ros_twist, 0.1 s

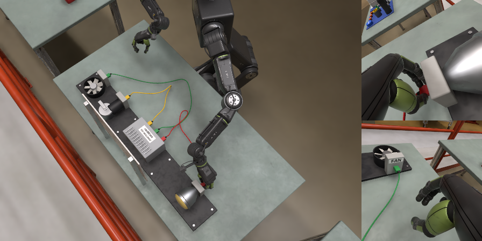R 420 64 175, 16 26 -95, 93 -35 6, 30, tips 15 24 124, 23 69 125, 6 69 125, -10 40 66, -22 39 60. L 209 842 65, 14 10 -98, 56 -83 0, 13, tips 10 -33 123, 25 -60 125, 8 -62 125, -10 -43 56, -22 -42 51. Base. Camera 328 1246 1787, -3 -41 -91, -99 16 -3

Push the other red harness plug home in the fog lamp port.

right_twist: {linear: {x: 0.003, y: 0.002, z: -0.001}, angular: {x: 0.00, y: 0.00, z: 0.00}}
right_gripper: {position: 0.030}
right_thumb: {thumb_x: 0.000, thumb_y: 0.000, thumb_z: 0.000}
right_index: {index_x: 0.000, index_y: 0.000, index_z: 0.000}
right_middle: {middle_x: 0.000, middle_y: 0.000, middle_z: 0.000}
right_ring: {ring_x: 0.000, ring_y: 0.000, ring_z: 0.000}
right_little: {little_x: 0.000, little_y: 0.000, little_z: 0.000}
left_twist: {linear: {x: -0.007, y: -0.004, z: -0.009}, angular: {x: 0.00, y: 0.00, z: 0.00}}
left_gripper: {position: 0.000}
left_thumb: {thumb_x: 0.000, thumb_y: 0.000, thumb_z: 0.000}
left_index: {index_x: 0.000, index_y: 0.000, index_z: 0.000}
left_middle: {middle_x: 0.000, middle_y: 0.000, middle_z: 0.000}
left_ring: {ring_x: 0.000, ring_y: 0.000, ring_z: 0.000}
left_little: {little_x: 0.000, little_y: 0.000, little_z: 0.000}
cmd_vel: {linear: {x: 0.000, y: 0.000}, angular: {z: 0.00}}
